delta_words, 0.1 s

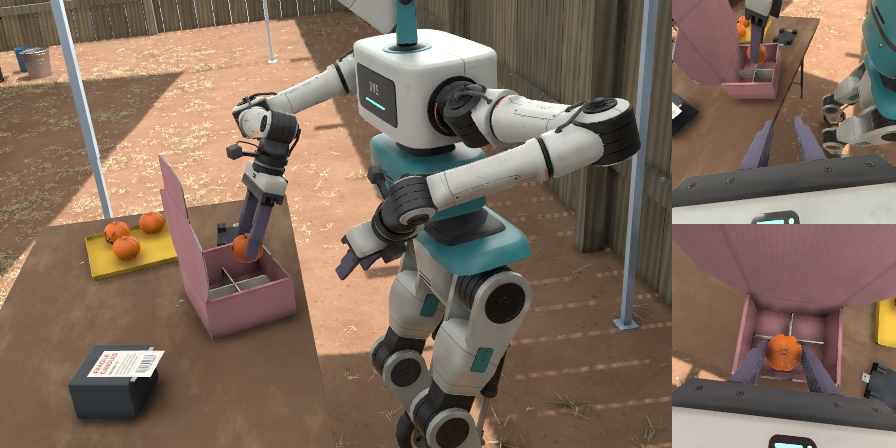R -253 700 1419, -37 91 -16, -40 0 92, 60. L -30 659 1216, -39 72 57, 82 0 57, 39. Base. Camera 1633, -4 42 90, 100 9 0

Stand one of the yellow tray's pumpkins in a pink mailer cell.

R right 18 down 4 near 26 ccw 1 close 6 L right 0 tipaway 0 B500500500
